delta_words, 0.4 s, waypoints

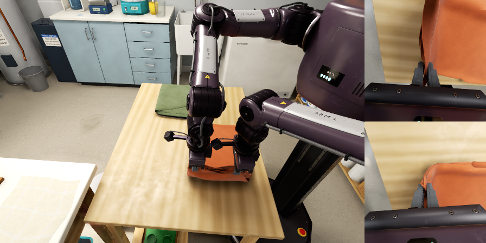R 49 566 389, 0 100 5, 7 -5 100, 6. L 190 567 376, 1 100 5, 7 -5 100, 7. Base. Camera 1505, 1 68 74, 100 -1 0

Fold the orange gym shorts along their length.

R right 1 up 16 away 16 tipnear 2 close 1 L right 1 up 17 away 16 tipaway 0 close 2 B500500500
